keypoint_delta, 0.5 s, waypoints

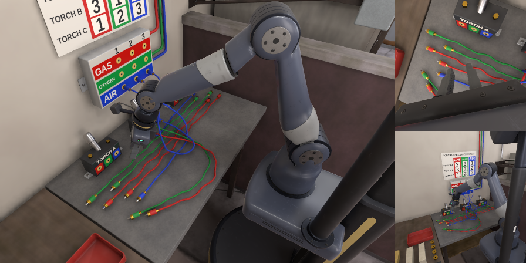R -190 610 548, -35 94 -4, -14 0 99, 28. Base. Camera 748, 2 69 73, 100 -3 0

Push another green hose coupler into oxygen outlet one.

R521581365530499474494499461 B500500500
